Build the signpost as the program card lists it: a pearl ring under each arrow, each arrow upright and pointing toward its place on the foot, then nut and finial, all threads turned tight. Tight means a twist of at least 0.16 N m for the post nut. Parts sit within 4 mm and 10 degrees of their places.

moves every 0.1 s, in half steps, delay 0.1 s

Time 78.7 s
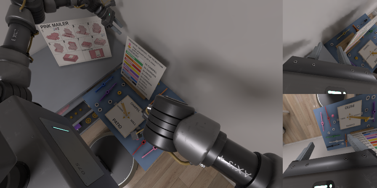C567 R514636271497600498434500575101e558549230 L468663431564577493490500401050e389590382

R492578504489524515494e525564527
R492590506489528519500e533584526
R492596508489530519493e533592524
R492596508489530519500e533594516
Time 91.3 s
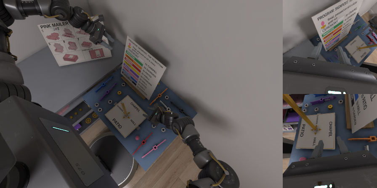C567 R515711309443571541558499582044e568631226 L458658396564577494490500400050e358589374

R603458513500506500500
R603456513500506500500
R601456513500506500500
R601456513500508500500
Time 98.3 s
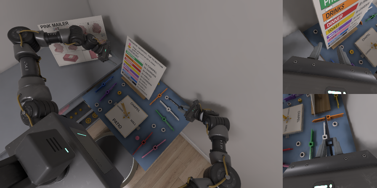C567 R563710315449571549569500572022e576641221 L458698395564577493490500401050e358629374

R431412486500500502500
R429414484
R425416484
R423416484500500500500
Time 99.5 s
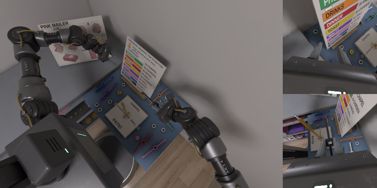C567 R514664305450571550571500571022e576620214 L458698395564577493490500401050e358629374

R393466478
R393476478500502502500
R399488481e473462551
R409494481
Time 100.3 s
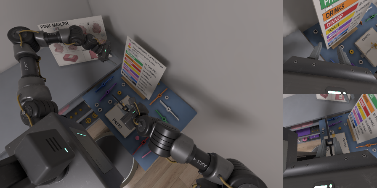C567 R479657297451571551572500569022e567608231 L458698396564577493490500401050e358629374

hold
hold
hold
R495500518
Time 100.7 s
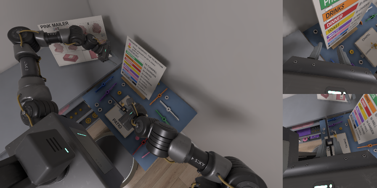C567 R479657297451570551572500570022e567608231 L458698396564577493490500401050e358629374

R488500537
R483502549
R485504549
R488508537
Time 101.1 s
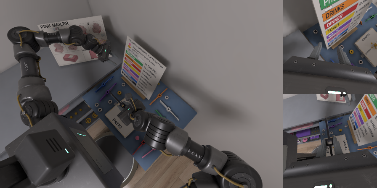C567 R476658304450571551572500570022e563609238 L458698396564577493490500401050e358629374

R493514524
R497520510
R500524502
R500524500
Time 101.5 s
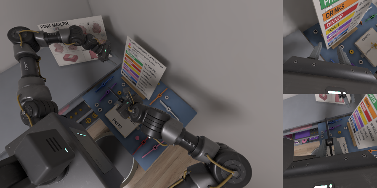C567 R475661309451570551572500570022e562612242 L458698395564577493490500401050e358629374

R500522500
R500518500
R500516498
R500514498
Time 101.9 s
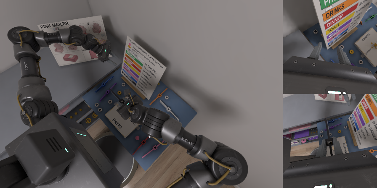C567 R475665309451570551572500570022e563615243 L458698396564577493490500401050e358629374

R500514498
R500516500
R500522500
R500538500e502522506
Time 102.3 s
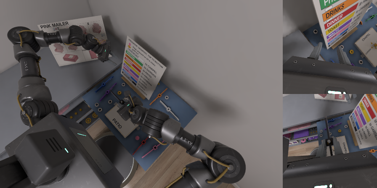C567 R475669309451571551572500570022e563618244 L458698396564577493490500401050e358629374

R500554500e504538508
R500566500
R500576500
R500578500
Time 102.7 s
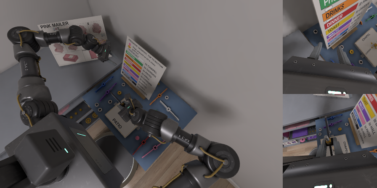C567 R475680309451571551572500570022e564629245 L458698395564577493490500401050e358629374

R500578500
R500578500
R500578500
R500578500
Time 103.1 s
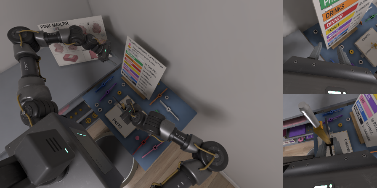C567 R475696309451571551572500570022e564644246 L458698395564577493490500401050e358629374

R500578500e496568492
R500578500
R500578500
R500578500
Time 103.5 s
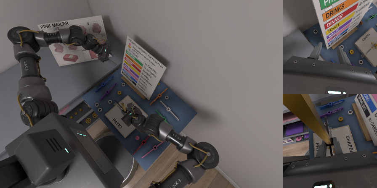C567 R475713309451571551572500570022e564659243 L458698395564577493490500401050e358629374

R500574500
R500560500
R500546500
R500532500
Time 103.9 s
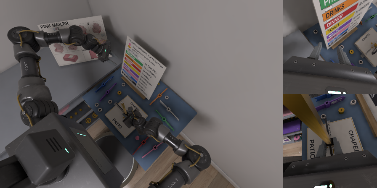C567 R475727309451570551572500570022e562670240 L458698395564577493490500401050e358629374

R500522500
R500512500
R500504500500500500517
hold
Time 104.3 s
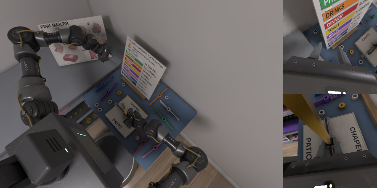C567 R475731309451570551572500570022e561673239 L458698396564577493490500401050e358629374

hold
hold
hold
hold
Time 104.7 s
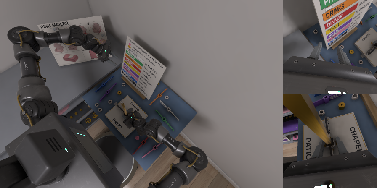C567 R475731309451570551572500570039e561673239 L458698395564577493490500401050e358629374

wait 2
R509486490
R519474479
R529466474
R535468474500498500500
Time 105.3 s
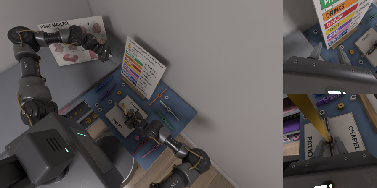C567 R478726306451570551572500569039e565669236 L458698396564577493490500401050e358629374

R551474483500494500500e532460462
R569482488500492500503
R588488495500490500500
R600494495500486500505
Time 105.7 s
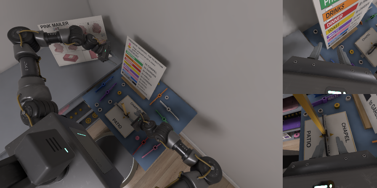C567 R491722303448571548568500573042e571662226 L458698396564577493490500401050e358629374

R608498498500484500500
R608502498500486500500
R608508498500486500500
R608514498500486500503
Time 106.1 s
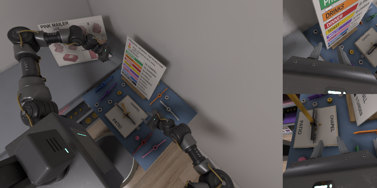C567 R513723303443570543560500580044e575656217 L458698395564577493490500401050e358629374

R602516497500486500500
R590516497498488500500
R568512498500490500500
R548508501500494498500
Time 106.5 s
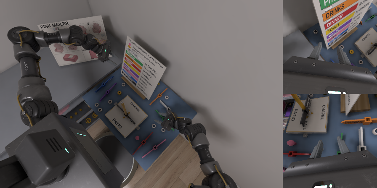C567 R532725303439570538553500585047e576653216 L458698396564577493490500401050e358629374

R524506499500496498500
hold
hold
hold
B495500500
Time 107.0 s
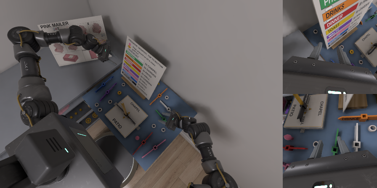C567 R535726303439571537551500586047e576653217 L458698396564577493490500401050e358629374

R500500500 B483500500
B468500500
B459500501
B462500501
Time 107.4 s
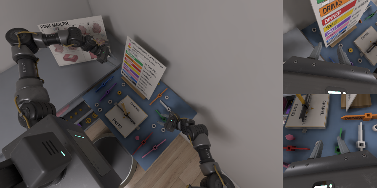C567 R530727297439571536551500586047e568653210 L453699390564577493490500401050e350629367

L498498498 B474500501
hold
hold
hold
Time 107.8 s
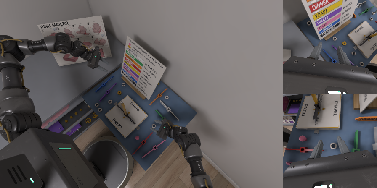C567 R522726290440571537551499586047e563653205 L444698383564576494490500400050e345629362

hold
hold
hold
hold
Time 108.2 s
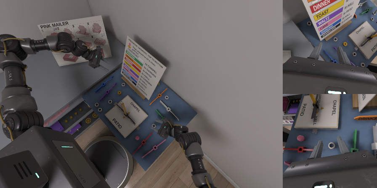C567 R522726290439571537551499586047e563653205 L445698383564577494490500401050e345629362

hold
hold
hold
hold
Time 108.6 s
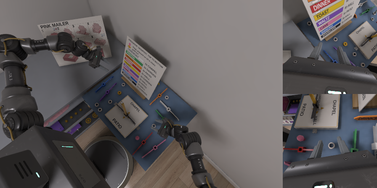C567 R523726291439571536551500586047e563653206 L445698383564577493490500401050e345629362

hold
hold
hold
hold
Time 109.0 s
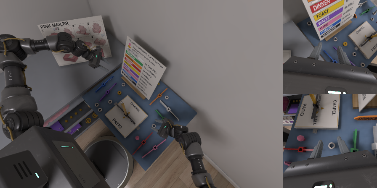C567 R523726291439571536551500586047e563653206 L445698383564577493490500401050e345629362

hold
hold
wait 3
R500514500
R500530498
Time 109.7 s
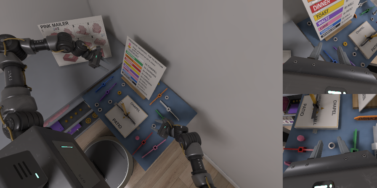C567 R523727291439571537551500586047e563653206 L445698383564577494490500401050e345629362

R500538498
R500538498
R500536498
R498532498
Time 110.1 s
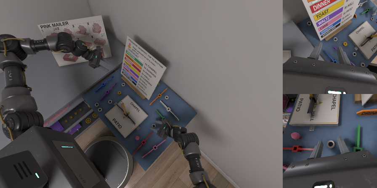C567 R523735290439571536551500586047e562658207 L445698383564577494490500401050e345629362

R500520500
hold
hold
R500498500500500500460
R500498500500500500460
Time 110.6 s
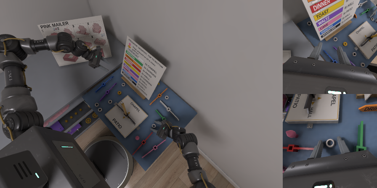C567 R523738290439571536551500586047e562659207 L445698383564577494490500401050e345629362

R500500500500500500460
R500500500500500500467
hold
hold
